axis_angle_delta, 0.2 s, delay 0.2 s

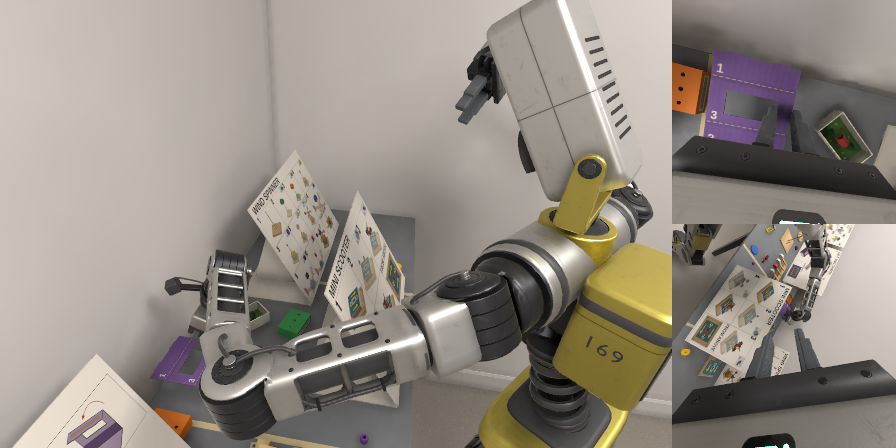R 317 -83 515, -1 76 -64, -16 64 76, 30. L 503 423 74, 27 22 -94, 65 -76 0, 20. Base. Camera -128 605 710, 66 -56 -50, -63 -77 3

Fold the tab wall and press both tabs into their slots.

right position: 1.5 1.6 -0.1; rotation: 0.17 0.94 -0.30 25.0
left position: -1.1 -0.9 10.3; rotation: -0.37 0.90 0.24 0.2; gripper: 1.4
base: 0.0 0.0 0.0
